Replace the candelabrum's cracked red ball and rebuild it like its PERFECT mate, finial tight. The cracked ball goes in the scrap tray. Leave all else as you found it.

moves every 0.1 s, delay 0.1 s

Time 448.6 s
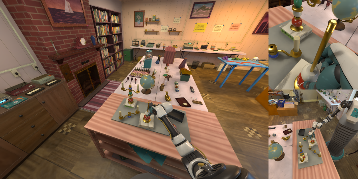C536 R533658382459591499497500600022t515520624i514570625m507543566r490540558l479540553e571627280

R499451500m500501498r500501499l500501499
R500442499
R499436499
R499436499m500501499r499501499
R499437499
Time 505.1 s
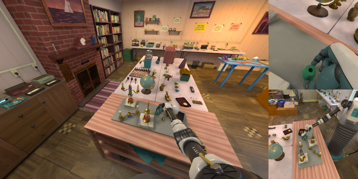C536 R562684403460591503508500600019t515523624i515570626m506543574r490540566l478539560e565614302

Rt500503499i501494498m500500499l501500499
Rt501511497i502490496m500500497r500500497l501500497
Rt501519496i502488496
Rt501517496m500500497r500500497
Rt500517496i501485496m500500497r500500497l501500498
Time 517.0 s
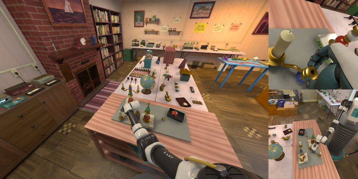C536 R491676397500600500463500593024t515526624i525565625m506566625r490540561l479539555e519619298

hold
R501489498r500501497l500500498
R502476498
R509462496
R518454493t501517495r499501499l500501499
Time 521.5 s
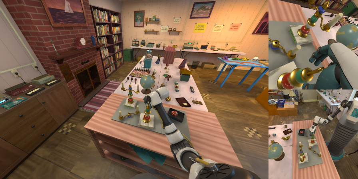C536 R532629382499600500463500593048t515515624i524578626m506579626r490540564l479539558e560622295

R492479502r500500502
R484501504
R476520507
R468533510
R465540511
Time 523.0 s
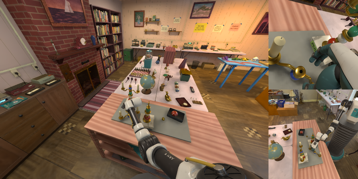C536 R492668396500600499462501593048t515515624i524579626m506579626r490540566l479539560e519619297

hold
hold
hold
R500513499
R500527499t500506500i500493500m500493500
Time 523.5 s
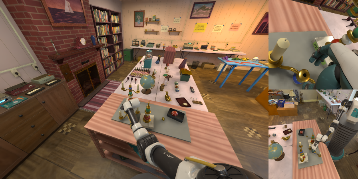C536 R491670397500600500462500593048t515515624i524579626m506579626r490540566l479539560e519619297

R501527499t500512500i500487500m500487500
R500515499t500512500i500487500m500487500
R500506499t500511500i500487500m500487500
Rt500501499i499499499m500500499
Rt501509497i498497498m500498497r500500498l500501498
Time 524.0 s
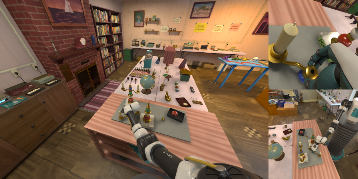C536 R491679397500600500462500593027t515524625i525566626m506566626r490540566l479539560e519619298

Rt502518494i498494497m500494496r500500497l501500497
Rt502521494i499490497m500491496l501501497
Rt502521494i499488497m500489497r500500497l501501497
Rr500500497
Rl500500498
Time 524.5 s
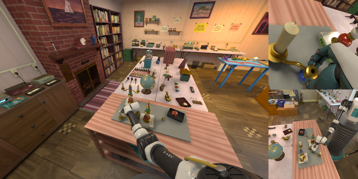C536 R491680397500600500462500593025t515526624i524566625m506566625r490540562l479540556e519619298

Rr500500497l500500498
hold
Rr500501497l500501498
hold
hold
R499499498r499501498l500501498
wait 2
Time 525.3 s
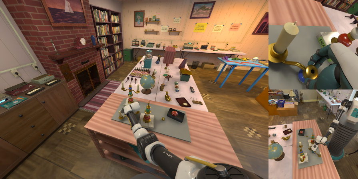C536 R491680397500600500462500593025t515526624i524566625m506566625r490542557l478541552e519619298

R500486498
R501471498
R507453500501503500500
R515443500501506500500
R526441498500510500500
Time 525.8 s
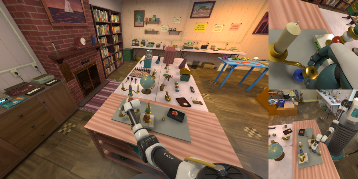C536 R494666396500600500466500594025t515526624i524566625m506566626r490542556l478542551e521621295

R533444497500512500500
R536447497500514500500
R536450495500514500500
R535450493500514500500
R535450490500514499500
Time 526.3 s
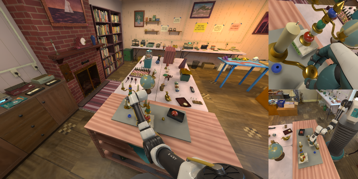C536 R510645394500600500486500599025t515526624i524566625m506566626r490542556l478542551e527622296

R533450487500514499500
R532449484500514499500
R530450481500514500500
R528452479500513500500
R524460480500511499500
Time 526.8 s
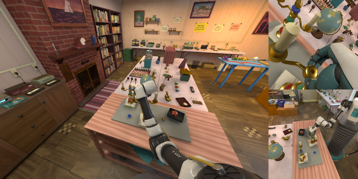C536 R526622387500600500510500600025t515526624i524566625m506566626r490542556l478542551e534621299

R518472484500509499500
R511490489500506499500
R505503494500503500500
R502505496
R500500498
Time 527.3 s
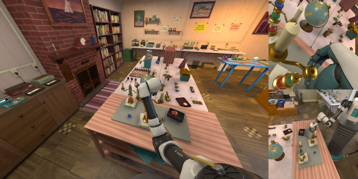C536 R533617381500600500521500598025t515526624i524566625m506566626r490542556l478542551e539621299

hold
hold
hold
hold
R500500498500499500500
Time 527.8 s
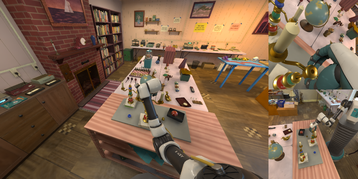C536 R533617381500600500521500598025t515526624i524566625m506566626r490542556l478542551e539621299

R500504498
R500508498500499500500
R499510498
R499517498
R499523498
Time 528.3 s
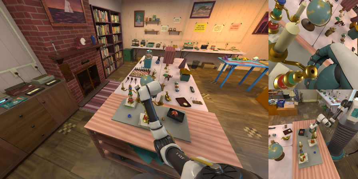C536 R533623381500600500520500598025t515526624i524566625m506566626r490542556l478542551e541624296

R499525498
R499522499t502516496i498491498m500492497r500501500
R499514499t501505499i499497499m500497499
R499507498t500499500i500501500m500501500r500499500
Rt500497500i500503500m500503500r500499500
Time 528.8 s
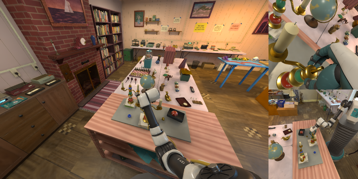C536 R533634381500600500520500598027t516525624i524567626m506566626r490543556l478542551e542627291

Rt499496500i500505500m500505500
Rt499490500i500511500m500512500r500500503l500498504
Rt500493500r500499503l500499503
R500499499i500505500m500506500r500499507l501498506
Rl501499504
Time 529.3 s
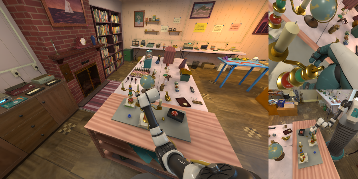C536 R533634381500600500520500598047t515516624i524578626m506578626r490540560l478540554e542627291

R500496499l500500503
R499485499r500500502l500500502
R499472499r500500502l500500502
R498464501r500500502
R497464506t500497500i500504499m500503499
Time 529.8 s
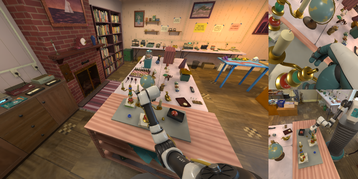C536 R533626382500600500520500598047t515516624i524578626m506578626r490540565l478539559e541625295

R493473518r500500501
R489485529500501499500i500503500m500503500
R481496540500502500500
R474502544500503500500
R465509540501503500500
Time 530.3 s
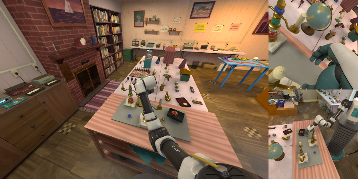C536 R526620397500600499522501598054t515513624i524581625m506582626r490540566l478539559e531613308

R458514533501503500500
R454520521501503500500
R452525510501503500500
R454532501501503500500
R459537496501503500500
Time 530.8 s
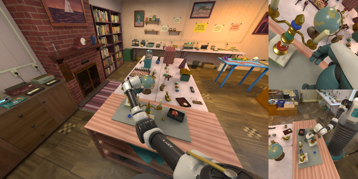C536 R504631408500600499527501596054t515513624i524581625m506582626r490540566l478539559e515605310

R467544492501503500500
R475549488501502500500
R483551485501502501500
R489551483501502501500
R493552482500502500500
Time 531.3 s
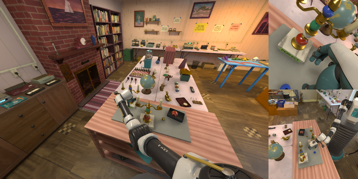C536 R493656403500600500531500595054t515513624i524581625m506582626r490540566l478539559e510610303

R495551481500502500500
R497542484
R497531488
R499516494501501500500
R499505496
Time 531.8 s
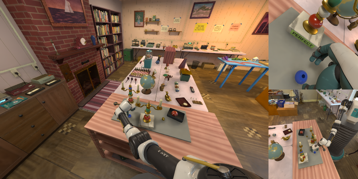C536 R491675397500600500533500594054t515513624i524581625m506582626r490540566l478539559e510614299

hold
hold
R500498499
hold
hold
R500498500
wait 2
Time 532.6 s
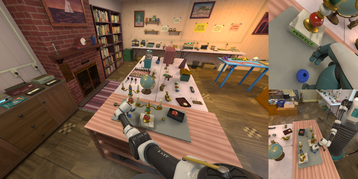C536 R491675397500600500534500594054t515513624i524581625m506582626r490540566l478539559e510614298

hold
R500512498
R500526498t500507500i500494500m500494500
R500527498t500513500i500488500m500488500
R499515499i500488500m500488500
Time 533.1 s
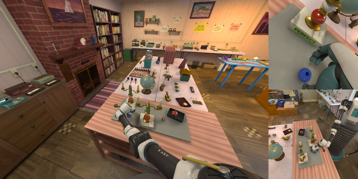C536 R492681397500600500534500594052t515514624i524580626m506580626r490540566l478539559e510613300

R500506498500500500500t500511500i499487500m500487500
R500500498t500498500i500493500m500493500
Rt500505499i499498499m500499499r500500499
Rt501513496i499497498m500498497r500500497l501500497
Rt502520495i499497498m500497497
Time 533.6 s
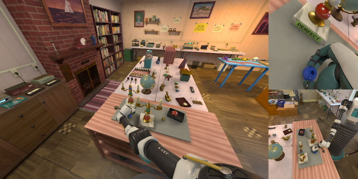C536 R491685397500600500534500594031t515521625i524567626m506567626r490540566l478539559e510611302

Rt502516496i499494498m500494497r500500497
Rt501516497i499490498m500491498r500500497l501501498
Rt501515497l501501498
Rr500500497l500500498
Rt501516496r500500497l500500498
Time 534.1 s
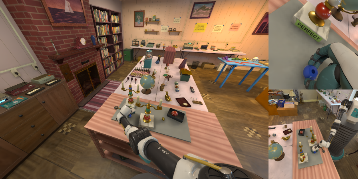C536 R491685397500600500534500594029t515525624i524568625m507569625r490540561l479540555e510611302

hold
R499492499i498492498r500501497l500501498
R500479500500499500500
R500464505500497500500
R500452512500494500500r500501499l500501499
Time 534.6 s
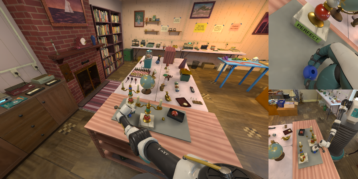C536 R492680397500600500533500594029t515524624i524568625m507569625r490541557l478541552e510613299

R500446518500490500500
R501445523500488500500
R504447522500487500500r499501499
R507445521500487500500
R513446515500487500500
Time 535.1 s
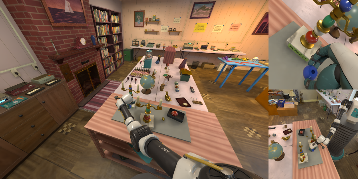C536 R493655407500600500515500599029t515524624i524568625m507569625r490542556l478542551e512608306

R520447510501487500500
R528450502501488500500
R534454495500489500500
R538458488500489500500
R539462481500489500500
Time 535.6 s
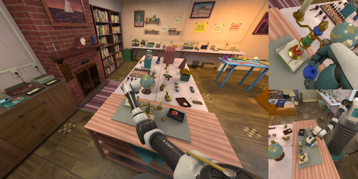C536 R506631409500600500494500600029t515524624i524568625m507569625r490542556l478542551e523608310

R538466474499489500500
R536469468499489500500
R534472463499489500500
R533475459500489500500
R529480459500490500500
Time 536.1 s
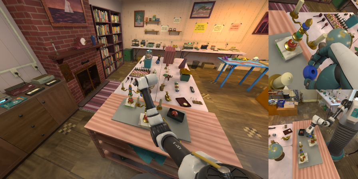C536 R524616395500600500475500597029t515524624i524568625m507569625r490542556l478542551e543614307

R523487463499491500500
R515497473499493500500
R508508484
R503512492499499500500
hold
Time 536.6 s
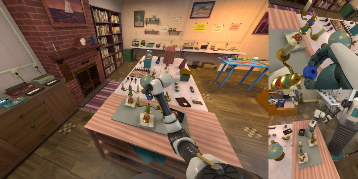C536 R532614382500600501463500593029t515524624i524568625m507569625r490542556l478542551e560617301

hold
hold
hold
R499504499
R499510499
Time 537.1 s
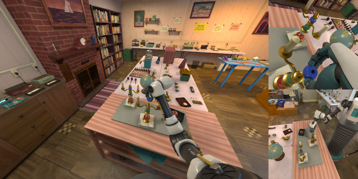C536 R533615381500600500463500593029t515524624i524568625m507569625r490542556l478542551e560617301

R499514499
R499514499
R499518499
R499521498t500513497i500494499m499494498r500501500
R499517498t500504499i500498499m500498499r500501500
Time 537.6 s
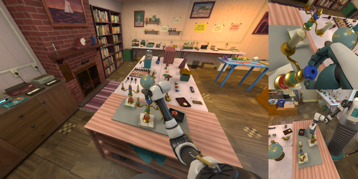C536 R532624382500600500463500593029t515524624i524568625m507569625r490542556l478542551e560620298

R499509499t500499500i500501500m500501500r500499500
Rt500497500i499503500m501503500r500499500
Rt500495500i499505500m500505500
Rt500489500i500512500m500512500r500500503l501498502
Rt500491500i500509500m500509500r500499504l500499503
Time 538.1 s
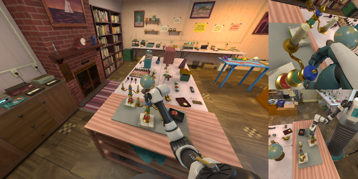C536 R532628382500600500463500593042t515518624i523575625m507575626r490542557l478541552e560622295

Rt500495500m500505500r500499507l501498506
hold
Rr500499504l500500503
R499498498r500500502l500500502
Rr500500502l500500502
Rr500500502
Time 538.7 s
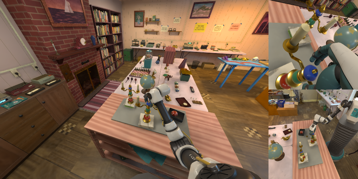C536 R532628381500600500463500593052t515513624i523580625m507580626r490540565l478539559e560622295

hold
hold
R499485499
R502472501t500501500m500499500
R510464508500498500500t500506500i500497500m500497499r500500499
R521466516500497500500t500501500i500499500m500499500r500501500
